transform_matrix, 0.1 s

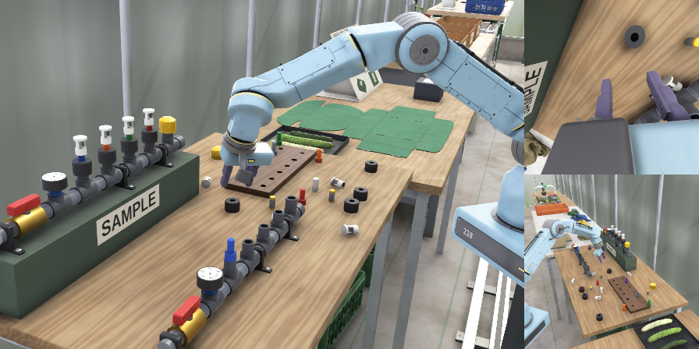R 717 -193 98, 13 -31 -94, -99 -8 -11, 45. Base. Camera 1078 882 571, -35 -86 -37, -93 36 5
matrix: 0.037 -0.990 0.133 0.717 -0.948 -0.077 -0.308 -0.193 0.315 -0.115 -0.942 0.098; gripper: 0.045
base: 0.000 0.000 0.000

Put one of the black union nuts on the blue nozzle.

matrix: 0.187 -0.976 0.114 0.705 -0.904 -0.216 -0.369 -0.228 0.384 -0.035 -0.923 0.077
